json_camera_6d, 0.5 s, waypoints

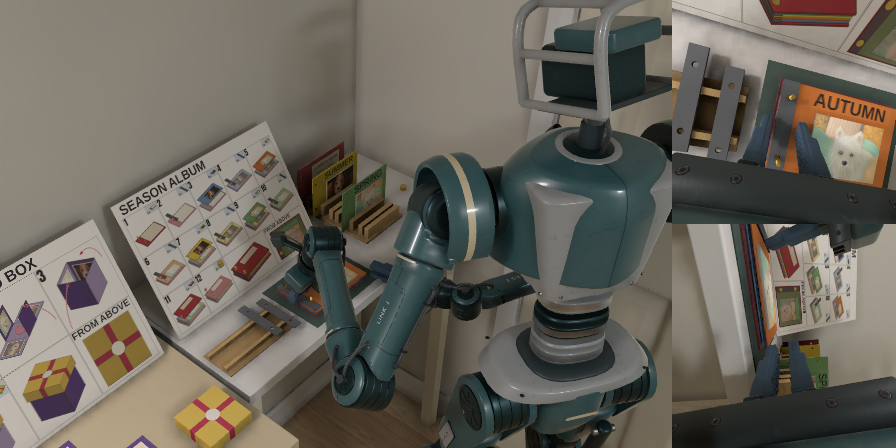R 88 99 1687, -86 -29 43, -9 -73 -68, 13. L -77 142 1637, -26 52 82, 65 -53 54, 28. Base. Camera 1155, 0 -79 -62
{"right": {"position": [0.088, 0.099, 1.687], "rotation": [-0.507, 0.623, -0.596, -0.092, -0.726, -0.681], "gripper": 0.013}, "left": {"position": [-0.077, 0.142, 1.637], "rotation": [-0.713, -0.671, 0.203, 0.653, -0.529, 0.542], "gripper": 0.028}, "base": [0.000, 0.000, 0.000]}

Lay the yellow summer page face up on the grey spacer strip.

{"right": {"position": [0.088, 0.099, 1.687], "rotation": [-0.507, 0.623, -0.596, -0.091, -0.726, -0.681], "gripper": 0.013}, "left": {"position": [-0.065, 0.084, 1.622], "rotation": [-0.626, -0.732, 0.268, 0.748, -0.467, 0.472], "gripper": 0.022}, "base": [0.000, 0.000, 0.000]}
